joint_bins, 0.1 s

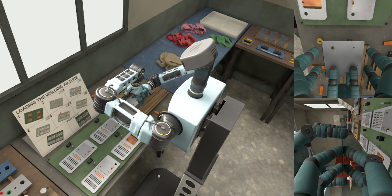R joints 48 61 -84 100 -4 51 -124, 402 -71 164, 0 100 0, 0 0 -100, 0, tips 19 -6 130, 19 5 130, -19 6 130, -19 -6 130. L joints 96 8 -100 95 -85 80 86, 401 -52 169, 1 -1 -100, 100 0 1, 83, tips 19 49 131, 19 -50 131, -19 -49 131, -19 49 131. Torso joints 765. Base. Camera -126 741 1139, 35 -62 -70, -81 -57 10

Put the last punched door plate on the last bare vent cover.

128 128 128 128 128 128 128 0 128 128 128 128 129 129 128 128 128 128 128 128 128 128 128 128 128 128 128 183 128 126 128 128 131 128 128 130 128 128 126 128 128 128 128 128
